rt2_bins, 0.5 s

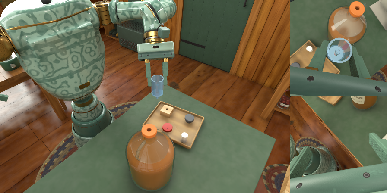R 363 -311 320, 26 71 -66, 92 -39 -4, 110. L 585 106 322, 48 -38 -79, -62 -79 0, 39. Base. Camera 895 -193 662, -57 45 -68, 66 75 -5

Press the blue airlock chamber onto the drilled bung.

0 128 128 128 128 128 128 0 156 76 149 127 127 115 187 128 128 128
